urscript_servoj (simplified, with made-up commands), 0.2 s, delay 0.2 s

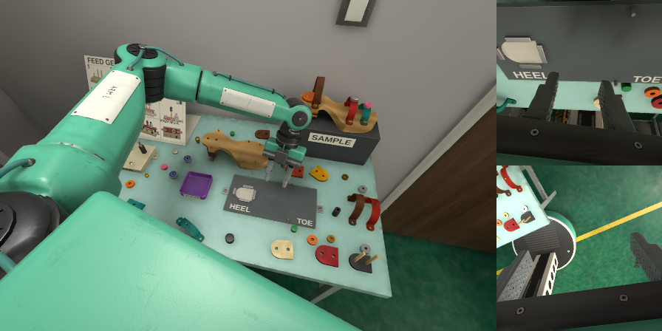R joints 148 61 -121 98 -62 108 -146, 495 -414 521, 0 0 -100, 0 -100 0, 110. L joints 85 32 -106 94 107 -83 61, 508 135 90, -42 -1 -91, 4 -100 0, 45. Torso joints 678. Base. Head 27 52. Camera 122 33 662, 55 28 -79, 46 -89 0
right: servoj([2.5779, 1.0673, -2.1052, 1.7033, -1.0762, 1.8824, -2.5548])
right: rq_move(0)
left: servoj([1.4772, 0.5539, -1.8524, 1.6367, 1.8590, -1.4446, 1.0570])
left: rq_move(150)
set_torso([0.678])
set_base([0.000, 0.000, 0.0000])
set_head([0.4729, 0.9070])

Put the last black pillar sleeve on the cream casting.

right: servoj([2.5808, 1.0642, -2.1033, 1.6978, -1.0729, 1.8873, -2.5560])
left: servoj([1.4618, 0.3668, -1.8180, 1.5224, 1.9075, -1.3693, 1.3051])
set_torso([0.675])
set_base([0.000, 0.000, 0.0004])
set_head([0.4717, 0.9071])
